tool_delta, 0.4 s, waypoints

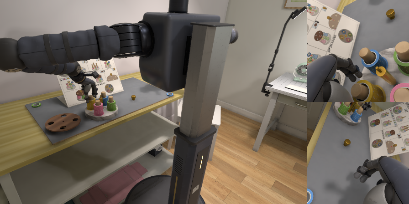R 93 387 1240, 0 100 0, -91 0 -42, 59, tips 15 10 125, 24 84 125, 7 84 125, -10 40 66, -22 39 60. L -319 454 918, 0 100 0, -19 0 -98, 54, tips 14 -12 124, 24 -80 125, 6 -81 125, -10 -41 60, -22 -40 54. Base. Camera 550, 2 45 89, 100 -4 0

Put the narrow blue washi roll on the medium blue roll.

R549487550500500488501t500500500i500500500m500500500l500500500 L475506437500500492506t500502500i500496500m500496500r500500505l500501505 B500500500
